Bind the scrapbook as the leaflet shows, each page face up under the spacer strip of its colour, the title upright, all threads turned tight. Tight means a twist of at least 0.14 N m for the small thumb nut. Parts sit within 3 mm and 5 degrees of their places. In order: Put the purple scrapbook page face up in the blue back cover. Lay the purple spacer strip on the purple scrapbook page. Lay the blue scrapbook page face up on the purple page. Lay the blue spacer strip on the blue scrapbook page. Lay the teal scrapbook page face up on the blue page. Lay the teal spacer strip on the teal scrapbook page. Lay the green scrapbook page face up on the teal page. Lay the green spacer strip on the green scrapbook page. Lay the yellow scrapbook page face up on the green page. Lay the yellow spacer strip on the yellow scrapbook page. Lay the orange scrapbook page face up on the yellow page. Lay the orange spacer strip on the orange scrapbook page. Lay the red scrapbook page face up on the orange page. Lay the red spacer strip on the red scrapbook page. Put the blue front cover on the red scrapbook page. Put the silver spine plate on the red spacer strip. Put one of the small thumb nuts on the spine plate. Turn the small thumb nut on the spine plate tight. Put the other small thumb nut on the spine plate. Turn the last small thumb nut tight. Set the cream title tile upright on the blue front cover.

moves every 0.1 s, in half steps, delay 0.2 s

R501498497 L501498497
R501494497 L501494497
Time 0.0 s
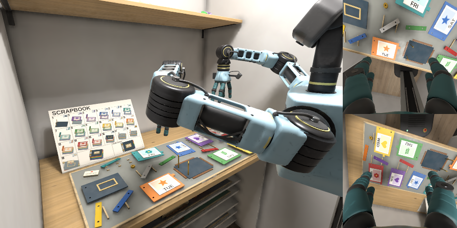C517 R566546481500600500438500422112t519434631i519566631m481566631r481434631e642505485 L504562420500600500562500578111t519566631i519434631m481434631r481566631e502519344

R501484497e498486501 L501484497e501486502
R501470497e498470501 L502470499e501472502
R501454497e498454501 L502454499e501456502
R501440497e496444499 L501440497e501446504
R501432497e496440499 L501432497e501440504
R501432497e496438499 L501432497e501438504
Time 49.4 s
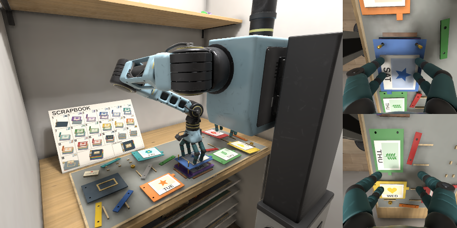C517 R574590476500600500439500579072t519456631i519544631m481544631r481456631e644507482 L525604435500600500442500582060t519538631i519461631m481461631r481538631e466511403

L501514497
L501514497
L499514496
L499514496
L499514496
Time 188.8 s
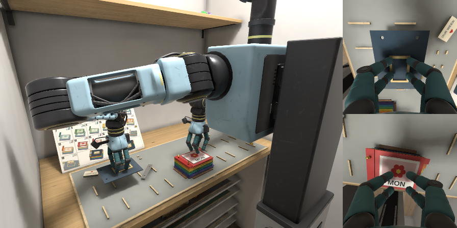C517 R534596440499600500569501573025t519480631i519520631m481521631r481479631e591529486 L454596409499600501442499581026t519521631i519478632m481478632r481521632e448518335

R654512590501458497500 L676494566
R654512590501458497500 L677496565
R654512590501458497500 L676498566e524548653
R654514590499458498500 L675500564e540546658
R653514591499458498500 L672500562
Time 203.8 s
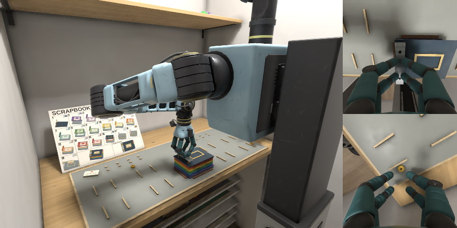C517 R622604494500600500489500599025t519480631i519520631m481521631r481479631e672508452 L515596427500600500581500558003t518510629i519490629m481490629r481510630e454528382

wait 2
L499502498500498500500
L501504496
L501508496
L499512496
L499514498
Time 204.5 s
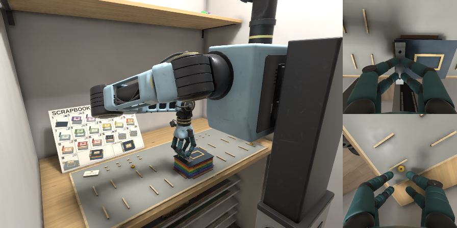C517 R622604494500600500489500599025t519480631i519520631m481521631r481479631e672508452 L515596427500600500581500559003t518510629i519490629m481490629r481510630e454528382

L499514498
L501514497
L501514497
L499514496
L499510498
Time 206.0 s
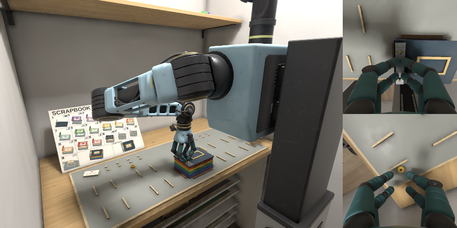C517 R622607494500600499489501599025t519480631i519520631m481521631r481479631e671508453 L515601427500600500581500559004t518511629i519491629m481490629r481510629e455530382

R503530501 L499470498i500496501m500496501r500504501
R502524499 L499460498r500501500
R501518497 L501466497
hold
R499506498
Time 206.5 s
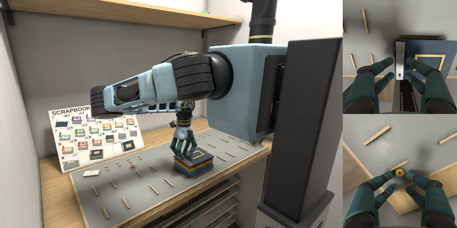C517 R623613495500600500489500599025t519480631i519520631m481521631r481479631e669510457 L515596427500600500581500559024t518520631i519480631m481480631r481520631e454529382

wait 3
Rr500501500
hold
hold
Rt500501499
hold
hold
Rt500504500i500494499m500496500r500504500 L499498496
Ri500494500
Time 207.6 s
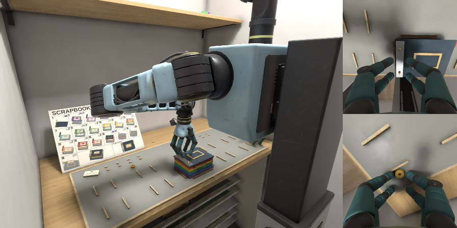C517 R623614495500600500489500599024t519480631i519520631m481521631r481480631e669510458 L515594427500600500581500559024t518520631i519480631m481480631r481520631e454528382

Rr500504501
Rt500504500i500495500m500496500r500504500
Ri500500499m500496500r500505500
Rt500499501r500506500
Rt500498500m500496500r500505500
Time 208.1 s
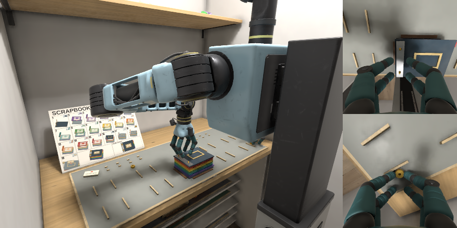C517 R623614495500600500489500599014t519485631i519515632m481516631r481485631e669510458 L515594427500600500581500559024t518520631i519480631m481480631r481520631e454528382

Rm500496500r500505500
Ri500501501m500496501r500505500
Rm500496501r500505500
Rm500495500
Rm500494500
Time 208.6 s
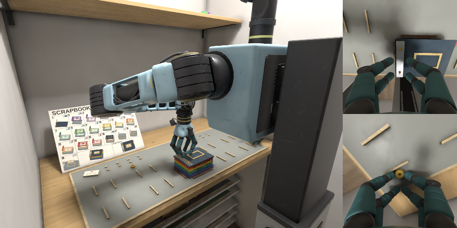C517 R623614495500600500489500599017t519483631i519517631m481510631r481493631e669510458 L515594427500600500581500559024t518520631i519480631m481480631r481520631e454528382

Rt500508498i500486495m500487494r500513494
Rt500517493i500473487m500475485r500525484
Rt500518491i500472485m500473482r500528481
Rt500512495i500482491m500476486r500525485
Ri500481490m500475485r500526484
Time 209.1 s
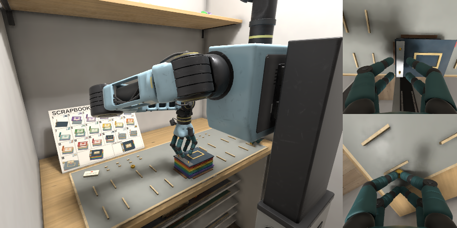C517 R623614495500600500489500599002t518490629i519508628m481506631r481496631e669510458 L515594427500600500581500559024t518520631i519480631m481480631r481520631e454528382

Rt500513494i500480489m500474484r500527483
R501500497t500514494i500478488m500473483r500528482
Rt500515493i500477487m500472482r500529481
Rt500516492i500476486m500471481r500530480
Ri500475485m500470480r500531479
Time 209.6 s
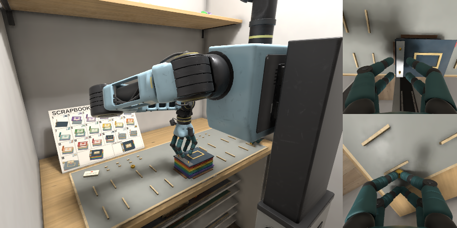C517 R623614495500600500489500599002t518490629i519508629m481506631r481496631e669510458 L515594427500600500581500559024t518520631i519480631m481480631r481520631e454528382

Rt501517491i500474484m500469478r500531477
Rt501518490i500473483m500469477r500532476
Ri500472482m500468476r500533475
R501498497 L497500499
R499488498 L485498499500492500500
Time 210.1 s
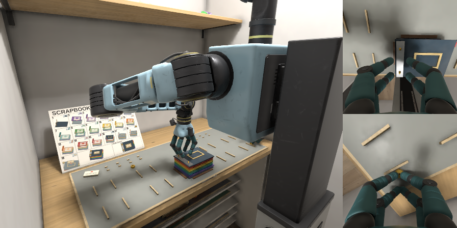C517 R623614495500600500488500599003t518490629i519508629m481506631r481496631e669510458 L515594427500600500581500559024t518520631i519480631m481480631r481520631e454528382

R497470497499498498500 L466498499500484500500
R484440491500492500500e514494474 L430494501500466500500
R464418481500484500500e517494469 L392492502500448500500
R434414468500472500500e507500485 L355490504500430500500
R405426453500460500500 L332488506500418500500
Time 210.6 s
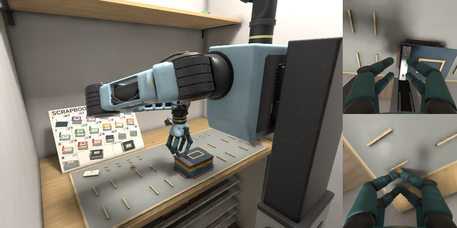C517 R622609494500600500486500599003t519490629i519509629m481506631r481496631e670509456 L508594428500600500574500568024t518520631i519480631m481480631r481520631e452527379

R376448442500448500500 L318488507501412502500
R358470433500440500500 L314488508501410502500
R348484428500434500500 L324488507501414502500
R343490426500432500500 L343488504501422502500
R342490424500432500500 L378490503501440502500
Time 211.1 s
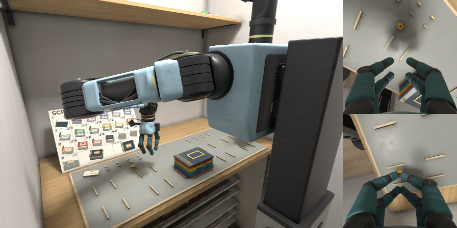C517 R600597485501600500456500590003t519490629i519509629m481506631r481496631e667510460 L475591429501600500525500597024t518520631i519480631m481480631r481520631e447522361

R342490424498432501500e350528610 L415492500501458502500
R342490424499432503500e335522596 L453496499501476502500
R342492424499432503500 Le499494503
R342492424499432503500 L493500498
R342492424499432503500
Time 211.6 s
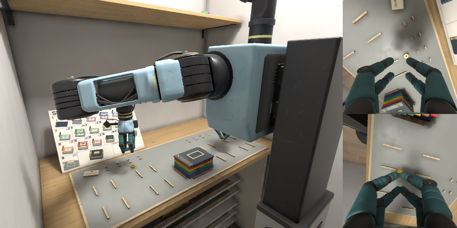C517 R568595470501600500420501560003t519490629i519509629m481506631r481496631e642516483 L454590430501600500491500600024t518520631i519480631m481480631r481520631e446520355

R342492424499432503500
R342490424499432503500
R342490424499432503500
R344490425501432502500
R357492431501438502500
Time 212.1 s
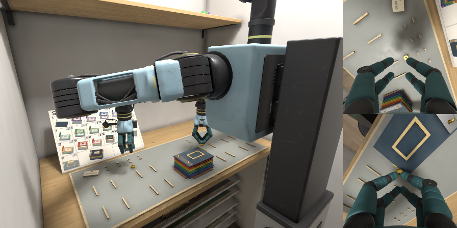C517 R536594456501600500401501517003t519490629i519509629m481506631r481496631e604519490 L454590430500600500490500599024t518520631i519480631m481480631r481520631e446519355

R373494439499446503500
R406500455499458503500
R434504470499470504500
R465504485
hold
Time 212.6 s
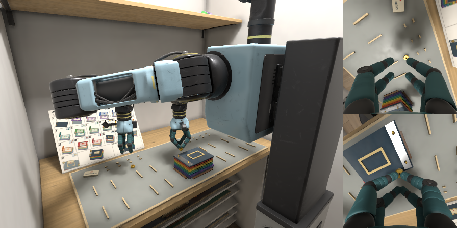C517 R510593443502600500402502479003t519490629i519509629m481506631r481496631e575521481 L453590430500600500490500599024t518520631i519480631m481480631r481520631e446519355

hold
R500500500
hold
hold
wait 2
R505500502 L505498502
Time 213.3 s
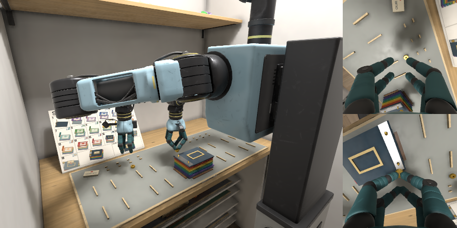C517 R507594442500600500403500474003t519490629i519509629m481506631r481496631e572521479 L454590430500600500490500599024t518520631i519480631m481480631r481520631e446519355

hold
R505500502
L504498501
hold
hold
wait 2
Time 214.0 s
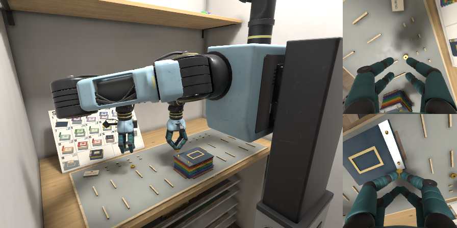C517 R507594443500600500403500474003t519490629i519509629m481506631r481496631e572521479 L454590430500600500490500599024t518520631i519480631m481480631r481520631e446519356

hold
R503498497
R506498492
R506498487
R508498487
R507498485
R507500485
R507500485497500499500
R506502487
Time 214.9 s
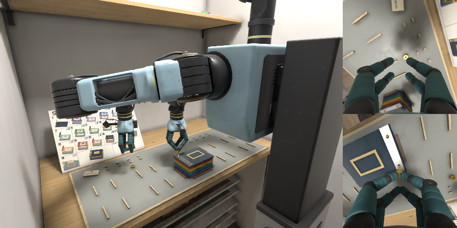C517 R508594441500600501403500474003t519490629i519509629m481506631r481496631e572521479 L454590430500600500490500599024t518520631i519480631m481480631r481520631e446519356

R504506492
R503512497500500500500
R504514499
R504512501
R504510501
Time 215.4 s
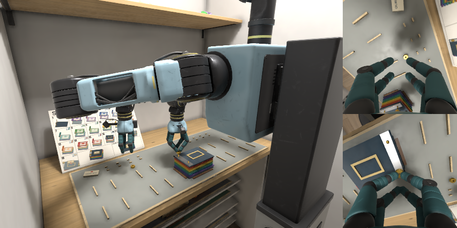C517 R508595439500600500403500474003t519490629i519509629m481506631r481496631e571522478 L454590430500600500490500599024t518520631i519480631m481480631r481520631e446519356

hold
hold
hold
hold
hold
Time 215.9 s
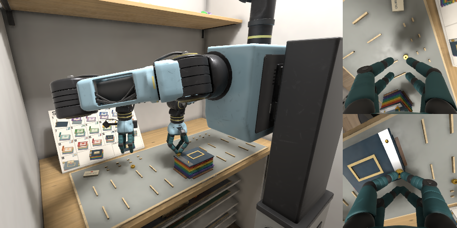C517 R508597439500600500403500474002t519490629i519509629m481506631r481496631e571523478 L454590430500600500490500599024t518520631i519480631m481480631r481520631e446519356

R504500499500506500500
R506500500500518500500
R513500500500556500500
R519500500500598500500
R524500496500630500500
R526500491500644500500
R525500487500650500500
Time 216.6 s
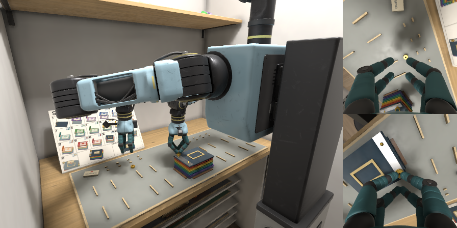C517 R509597439500600500400500499002t519490629i519509629m481506631r481496631e573524479 L454590431500600500490500599024t518520631i519480631m481480631r481520631e446519356

R521500482500650500500
R518500479500652500500
R513500476500652500500
R508500476500652500500
R503500473500652500500
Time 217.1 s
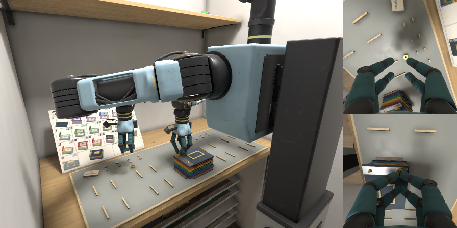C517 R513597437500600500447500585002t519490629i519509629m481506631r481496631e576528479 L454590431500600500490500599024t518520631i519480631m481480631r481520631e446519356

R499500473500652500500e497542480
R493500475500652500500
R488500479498652501500
R485500482498652501500
R480500486498652501500
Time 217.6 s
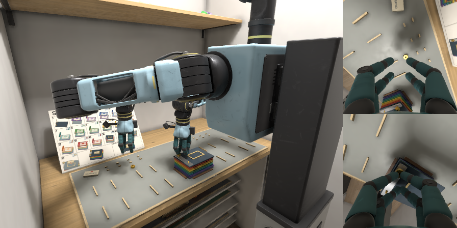C517 R514597432500600501547499588003t519490629i519509629m481506631r481496631e575535476 L454590431500600500490500599024t518520631i519480631m481480631r481520631e446519356

R478500491500652500500
R477500495501652502500
R477500500501652502500e495538468
R477500506501652502500e500538468
R481500511501652502500e502538470
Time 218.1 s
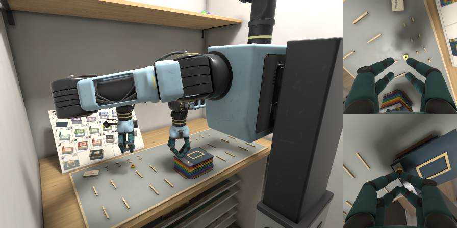C517 R510597430501600500600499502003t519490629i519509629m481506631r481496631e574542471 L454590430500600500490500599024t518520631i519480631m481480631r481520631e446519356

R483500517501652502500
R488500519501652502500
R491500522501652502500
R496500525500652500500e509518488
R502500525500652500500e509516490
